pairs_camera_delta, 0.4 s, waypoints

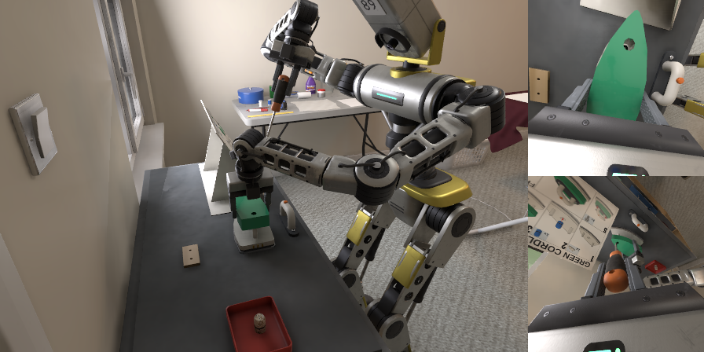R 49 -240 968, -28 94 19, 87 34 -36, 33. L -36 92 936, -1 79 61, 97 -15 20, 78. Base. Camera 574, -4 -90 -43

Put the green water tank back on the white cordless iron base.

R: position x=+0 y=+0 z=+0 rotation rx=+0.0 ry=+0.0 rz=+0.0 grip=-32 | L: position x=+0 y=+6 z=+3 grip=-10 | base forward=+0 left=+0 turn_left=+0.0
